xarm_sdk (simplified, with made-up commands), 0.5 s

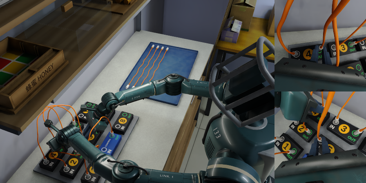R 659 79 900, 42 48 -77, 76 -65 1, 12. L 756 154 901, 60 -22 -77, -34 -94 0, 13. Base. Camera 121 759 1882, 29 -70 -65, -92 -38 0
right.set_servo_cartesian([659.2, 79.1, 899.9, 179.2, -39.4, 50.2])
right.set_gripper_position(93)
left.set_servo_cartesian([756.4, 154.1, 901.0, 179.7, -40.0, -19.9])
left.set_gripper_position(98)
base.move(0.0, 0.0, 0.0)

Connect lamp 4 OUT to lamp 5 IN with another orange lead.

right.set_servo_cartesian([657.7, 80.0, 891.3, 179.2, -39.4, 50.2])
right.set_gripper_position(1)
left.set_servo_cartesian([753.4, 154.2, 891.1, 179.7, -40.0, -19.9])
left.set_gripper_position(0)
base.move(0.0, -0.1, 0.0)
